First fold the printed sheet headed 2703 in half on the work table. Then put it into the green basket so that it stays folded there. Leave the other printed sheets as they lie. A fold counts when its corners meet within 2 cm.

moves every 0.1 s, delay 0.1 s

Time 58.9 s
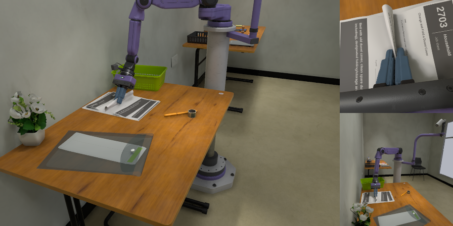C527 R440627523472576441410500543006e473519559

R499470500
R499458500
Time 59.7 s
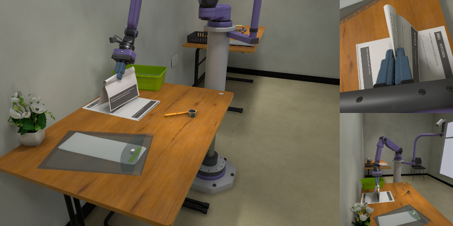C527 R444595519477576439409505541006e479489558

R544498463495495486500
R546500462494495485500
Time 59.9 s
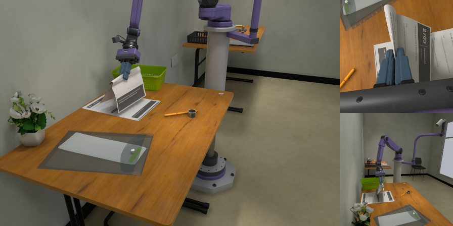C527 R454594511486576436409516538006e481487554

R546501462494495485500
R546500461494495486500
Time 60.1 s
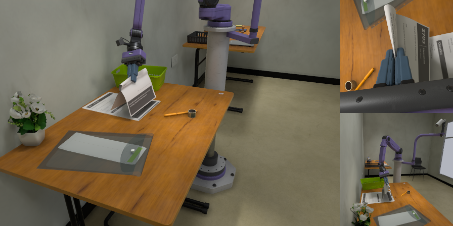C527 R464595503498574432410528534006e482487549

R547500461494495486500
R547500461494494485500
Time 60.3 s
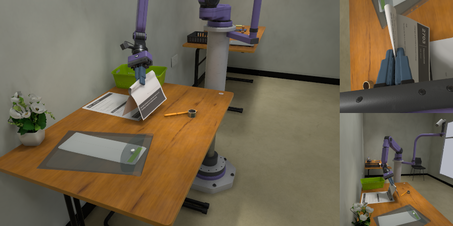C527 R474594494508570429413539529006e484488543

R546499461494494485500
R546499462494495485500
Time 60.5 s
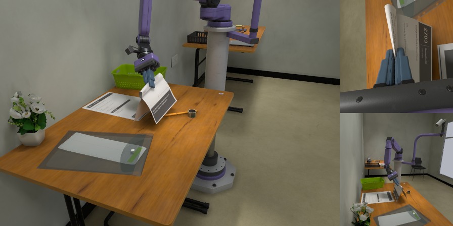C527 R485594485519566427417550523006e487491537

R546499463494495485500
R545499463494495486500
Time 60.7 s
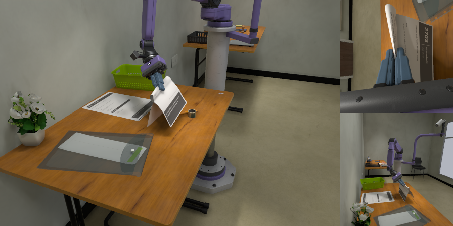C527 R495594477529560425422560518006e490494530

R544499464495495486500
R542498465495496487500
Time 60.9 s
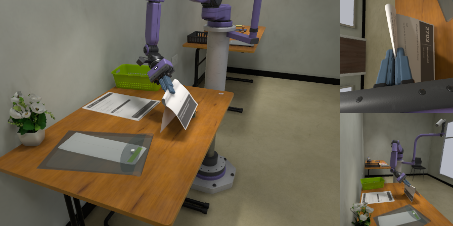C527 R506594469538553424429569512006e494497524

R531498474496497490500
R519499484497498493500
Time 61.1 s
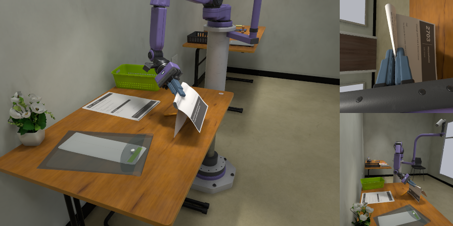C527 R515594462545546424435576508006e499501517

R508499493
hold
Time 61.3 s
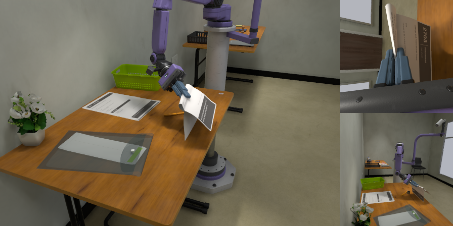C527 R518594459548543424439579506006e501503515

hold
hold
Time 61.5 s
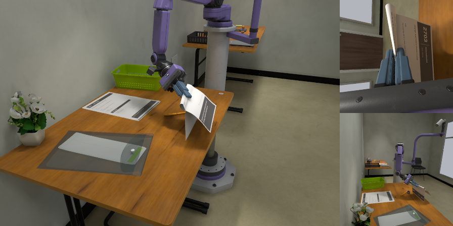C527 R518593459548543424439579506006e501503514

hold
hold
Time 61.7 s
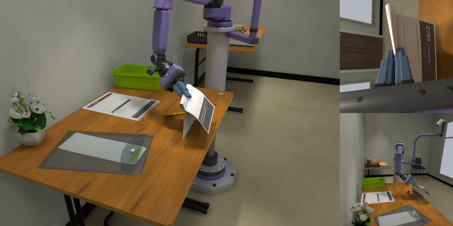C527 R518593459548543423438579506006e501503514

hold
hold
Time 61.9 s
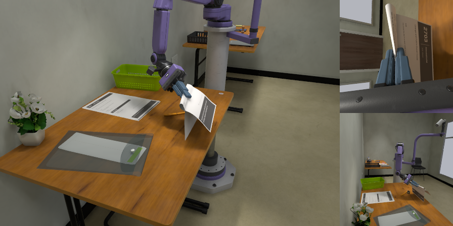C527 R518593459548543423438579506006e501503514

hold
hold
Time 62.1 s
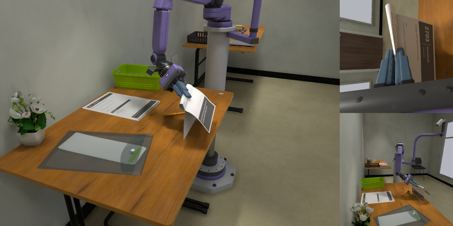C527 R518593459548543423438579506006e501503514

hold
hold
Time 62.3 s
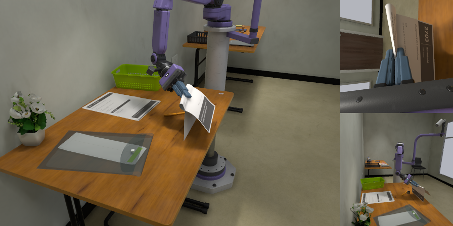C527 R518593459548543423438579506006e501503514

hold
hold
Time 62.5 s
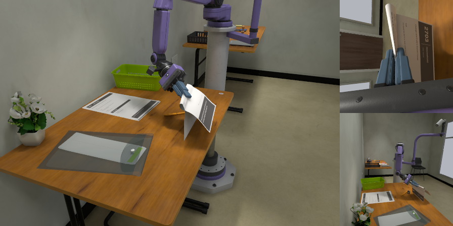C527 R518593459548543423438579506006e501503514

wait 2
R504504500500500496500
R509508499499499492500
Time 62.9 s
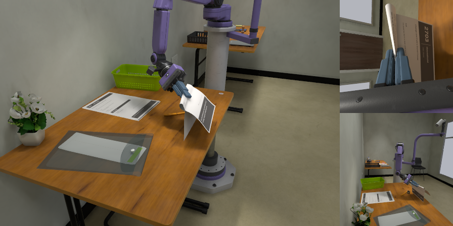C527 R518593459548543423438579506006e501503514

R514514499498499487500
R514517499498500484500
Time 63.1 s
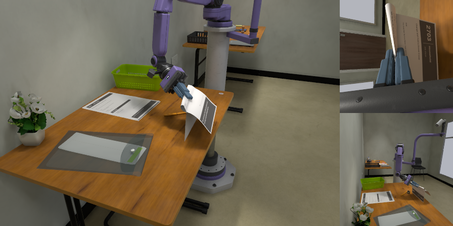C527 R520595459551540424443582505006e501507514

R502517500499500487500
R488516501500500494500
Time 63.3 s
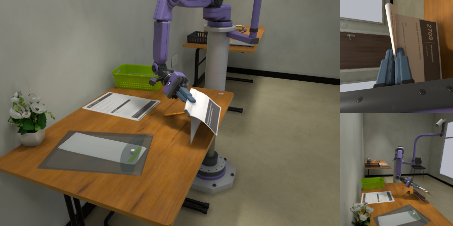C527 R523599458555532423454589503006e501515513

R477517502501500502500
R473520503501500510500
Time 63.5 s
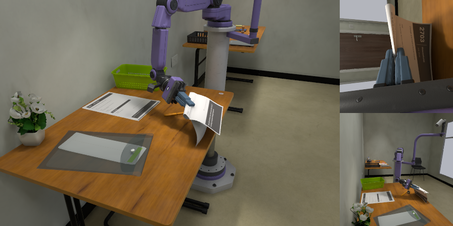C527 R520603459557529423459591503006e499521514

R474523503501500518500
R479526502502501525500
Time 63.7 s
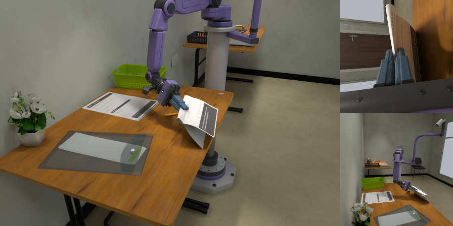C527 R514607459555533423452588504006e497523516

R484525501503501531500
R489521500504500533500
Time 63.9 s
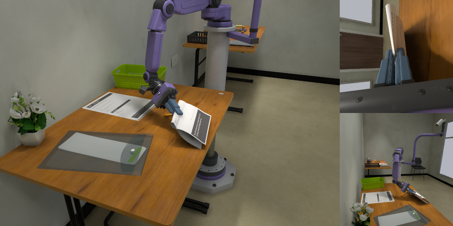C527 R509613460548543423437578505006e496523517

R492519501503500533500
R494517501503500531500
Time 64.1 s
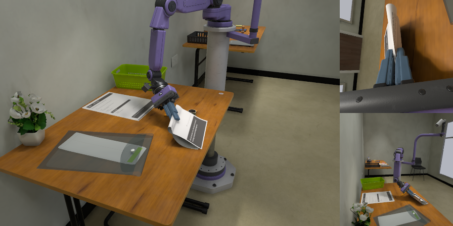C527 R507617460535556425420559507006e499520515

R495512501503500524500
R497507500502500516500e515499496
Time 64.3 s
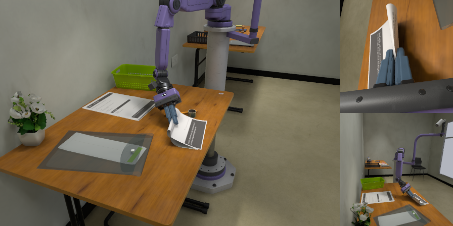C527 R505621460520564426408539508006e503519512

R498503500501500508500
hold
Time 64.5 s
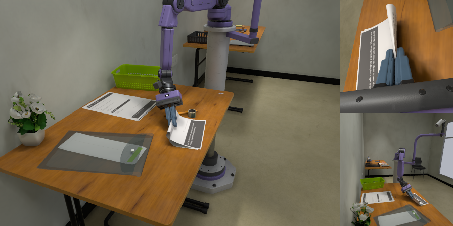C527 R505623460512567427404526508006e506518511

hold
hold
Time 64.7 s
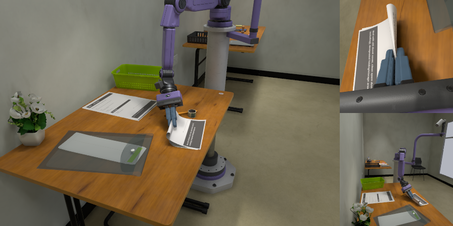C527 R505623460511568427403524508006e507518511

hold
hold
R501500499499500500500
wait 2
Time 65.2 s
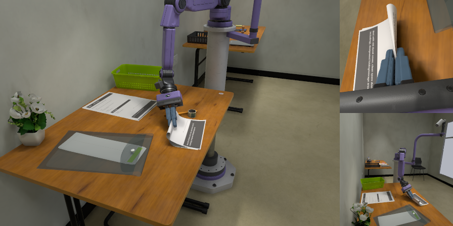C527 R505623460511567427403524508006e507518511

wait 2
R499500500500500501503
R498500500501500503526
